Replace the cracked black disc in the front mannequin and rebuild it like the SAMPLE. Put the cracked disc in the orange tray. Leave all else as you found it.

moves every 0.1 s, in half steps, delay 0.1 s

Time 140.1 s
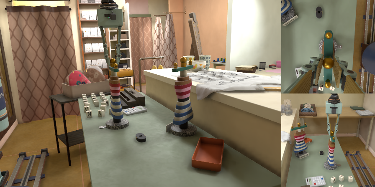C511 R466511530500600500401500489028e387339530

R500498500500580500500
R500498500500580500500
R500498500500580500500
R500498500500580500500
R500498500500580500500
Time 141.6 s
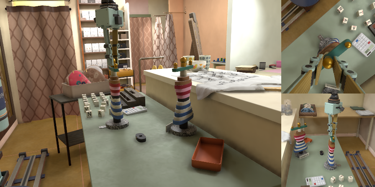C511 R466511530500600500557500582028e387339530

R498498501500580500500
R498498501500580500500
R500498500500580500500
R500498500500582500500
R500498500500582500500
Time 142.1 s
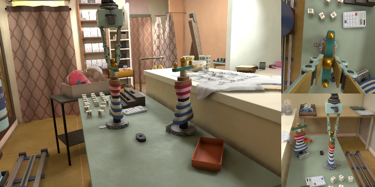C511 R466511530500600500598500520028e387339530

R501498502500580500500
R501498502502580499500
R501498502502578499500
R500498500500556500500
R500498500500524500500
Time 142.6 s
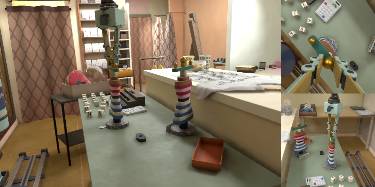C511 R466511530500600500585500447028e387339530

hold
hold
hold
R501498502500500500510
R501498502500500500509
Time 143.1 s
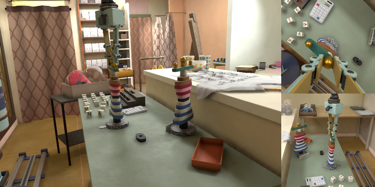C511 R466511530500600500579500438028e387339530

hold
hold
hold
R499502498500476500500
R499500498500442500500
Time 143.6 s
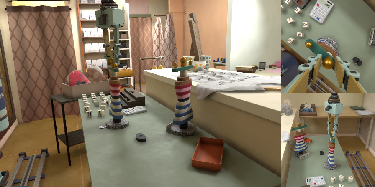C511 R466511530500600500580500440037e387339530

R500500500500424500500
R500500500500420500500
R500500500500420500500
R500500500500420500500
R500500500500418500500
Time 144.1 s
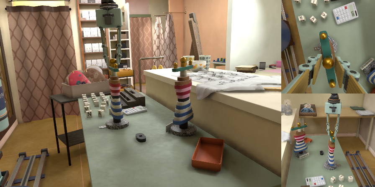C511 R466511530500600500600500506037e387339530

R500500500500418500500
R500500500500420500500
R500500500500420500500
R500500500500420500500
R500500500500420500500
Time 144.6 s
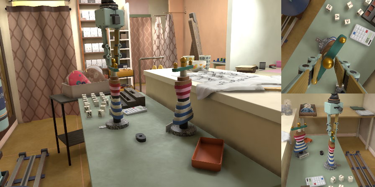C511 R466511530500600500567500574037e387339530

R500500500500420500500
R500500500500420500500
R500500500500420500500
R500500500499420498500
R500500500499420498500
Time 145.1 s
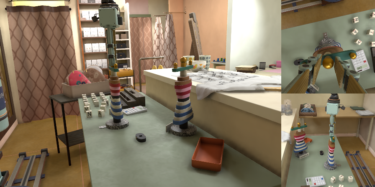C511 R466511530500600500498500600037e387339530

R500500500500420500500
R500500500498420501500
R500500500498420501500
R499500503500420500500
R500500500500420500500
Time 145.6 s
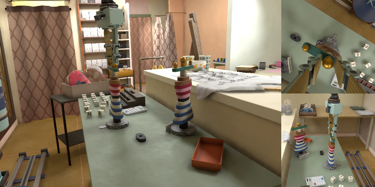C511 R466511530500600500430500571037e387339530

R500500500500420500500
R500500500500420500500
R500500500500420500500
R500500500500420500500
R500500500500418500500
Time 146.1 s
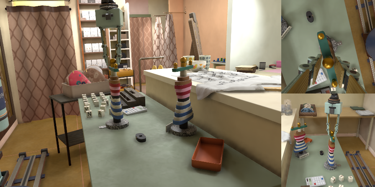C511 R466511530500600500400500503037e387339530

R500500500500418500500
R500500500500420500500
R500500500500420500500
R500500500500420500500
R500500500500420500500
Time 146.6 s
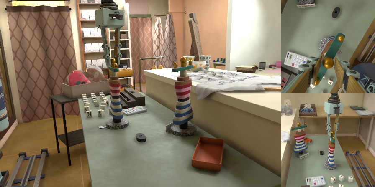C511 R466511530500600500426500433037e387339530

R500500500500420500500
R500500500500424500500
R500500500500452500500
R500500500500482500500
hold
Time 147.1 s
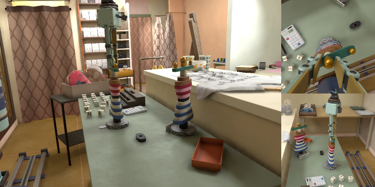C511 R466511530500600500477500403037e387339530

R500500500500500500483
hold
hold
hold
R500500500500504500500
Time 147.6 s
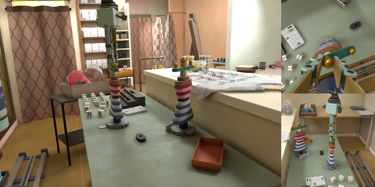C511 R466511530500600500478500403028e386339530

R500500500500532500500
R500500500500564500490
R500500500500578500500
R500500500500580500500
R500500500500580500500
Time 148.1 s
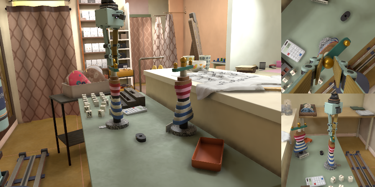C511 R466511530500600500436500423028e387339530

R500500500500582500500
R500500500500582500500
R500500500500580500500
R500500500500580500500
R500500500500580500500
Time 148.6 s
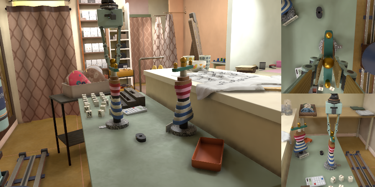C511 R466511530500600500401500489028e387339530

R500500500500580500500
R500500500500582500500
R500500500500582500500
R499500498500580500500
R499500498500580500500
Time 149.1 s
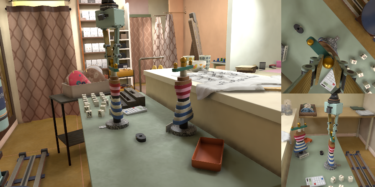C511 R466511530500600500421500561028e387339530

R498500501500582500500
R498500501500582500500
R498500501500580500500
R498500501500580500500
R498500501500580500500
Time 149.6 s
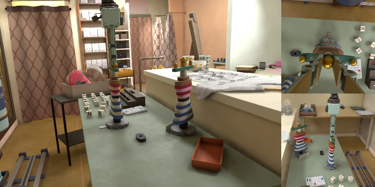C511 R466511530500600500485500599028e387339530

R498500501500582500500
R498500501500582500500
R498500501500580500500
R498500501500580500500
R498500501500580500500
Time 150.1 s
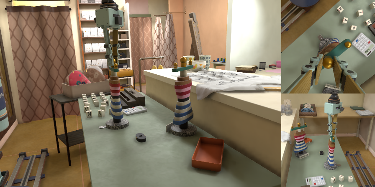C511 R466511530500600500558500582028e387339530

R498500501500582500500
R499500503500580500500
R499500503500580500500
R499500503500582500500
R499500503500582500500
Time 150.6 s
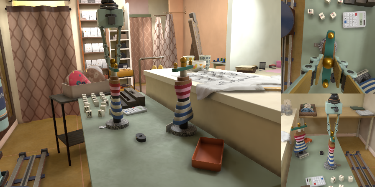C511 R466511530500600500598500519028e387339530

R499500503500582500500
R499500503500582500500
R500498500500566500500
R499494498500532500500
R497492499500512500500
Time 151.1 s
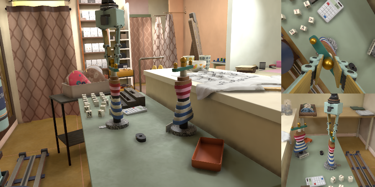C511 R466511530500600500590500456028e387339530

hold
hold
R500500500500500500500
hold
hold
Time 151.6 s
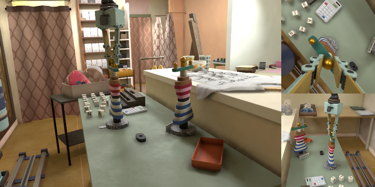C511 R466511530500600500589500454028e387339530

hold
R500500500500500500522
hold
hold
hold
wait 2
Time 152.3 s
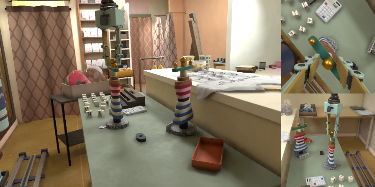C511 R466511530500600500589500454050e387339530

R500498500
R499486498
R499470498
R499448498
R499432498501498502515
R506438489501496502500
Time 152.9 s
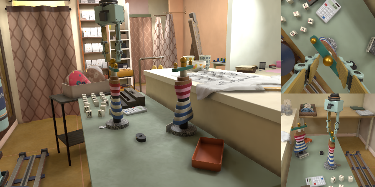C511 R466505530501600500589499454050e383336530

R515460475500492500500
R534482451500488500500
R548492427499486503500
R559504413501484502500
R560516410500482500500
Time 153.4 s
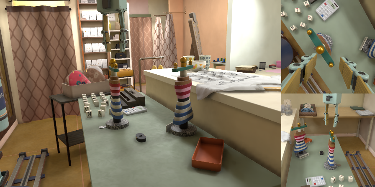C511 R472495520500600500593500462065e381335525

R557526409499480498500
R558538411496478497500
R554554417496476497500
R548568427496476497500
R541582437498476496500
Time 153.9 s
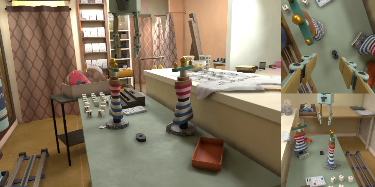C511 R488502497498600501598502481065e395348512

R535594448498478496500
R525602460496478495500
R520608471496478495500
R511610482498480496500
R506612489498482496500
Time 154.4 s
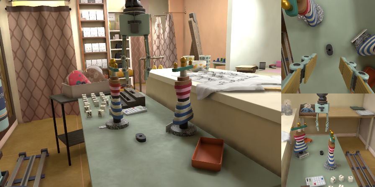C511 R496527484498600501600502502065e410365503

R503614496498482496500
R503614501498484496500
R501614502498484496500
R498614501498484496500
R498608501498484496500
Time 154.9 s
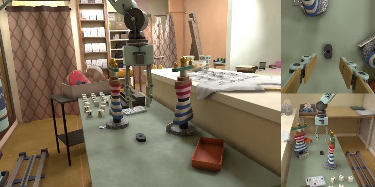C511 R497557482499600501598501519065e422384499

R499598503498486496500
R499572503499490498500
R499546503499494498500
R498524501
hold
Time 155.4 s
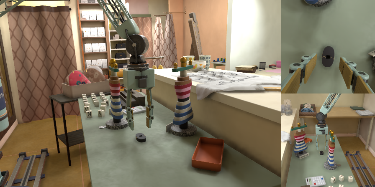C511 R497579482499600500596501529065e430399498

hold
hold
R500512500
R500522500500498500500
R500538500
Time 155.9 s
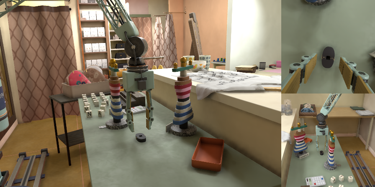C511 R497581482500600500596500529065e431400498

R500544500
R500540500
R501526502
R498512501
R500504500
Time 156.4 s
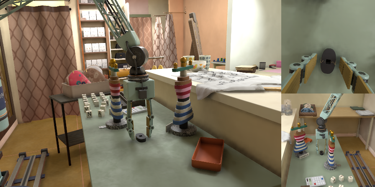C511 R497590482499600500595501530065e434407497

hold
R502498499500500500465
hold
R500500500
hold
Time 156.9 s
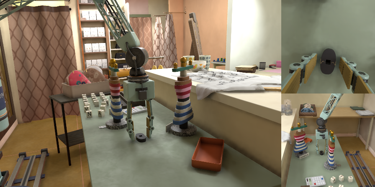C511 R497591482499600500595501530064e434408497

hold
hold
hold
hold
R500488500
R500474500
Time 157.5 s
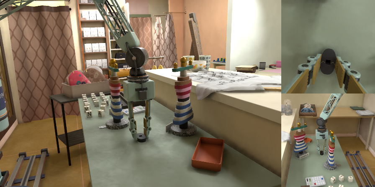C511 R497591482500600500595501530039e434408497

R500452500
R500442500
R498446501
R498464501
hold
